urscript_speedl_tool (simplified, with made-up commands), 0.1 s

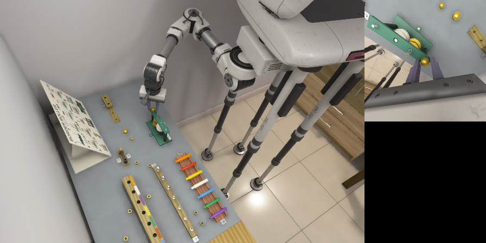R -48 937 752, 0 100 0, -99 0 14, 26. Base. Camera 1056, 8 81 59, 100 -10 0

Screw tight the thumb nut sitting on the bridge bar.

speedl(in_tool([0.000, 0.000, 0.000, 0.00, -0.01, -2.07]), a=5)
rq_move(194)
set_base([0.000, 0.000, 0.00])
